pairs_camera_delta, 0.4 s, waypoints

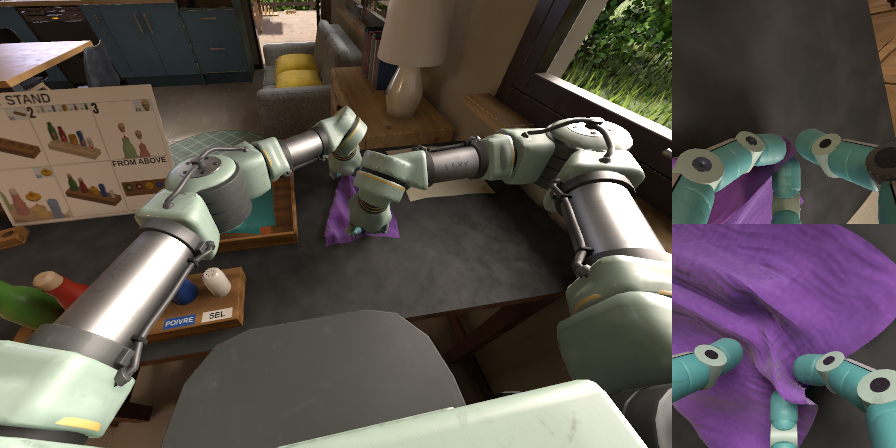R 68 5 609, -2 34 94, 8 94 -33, 29, tips 0 -37 147, 13 8 147, -13 8 146. L 25 -160 730, 4 11 99, -23 -97 12, 7, tips 0 17 147, 8 -3 146, -8 -3 146. Base. Head -10 48. Camera 478, 0 -66 -75

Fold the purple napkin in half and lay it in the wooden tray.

R: position x=+0 y=+0 z=+0 rotation rx=+0.0 ry=-0.1 rz=-0.1 grip=-5 thumb thumb_x=+0 thumb_y=+0 thumb_z=+0 index index_x=-4 index_y=-2 index_z=+0 middle middle_x=+3 middle_y=-2 middle_z=+0 | L: position x=+0 y=+0 z=+0 rotation rx=-0.5 ry=-0.1 rz=+0.3 grip=-7 thumb thumb_x=+0 thumb_y=+0 thumb_z=-1 index index_x=-3 index_y=+1 index_z=-2 middle middle_x=+4 middle_y=+0 middle_z=-2 | base forward=+0 left=+0 turn_left=+0.0 | head pan=-0.1 tilt=+0.0
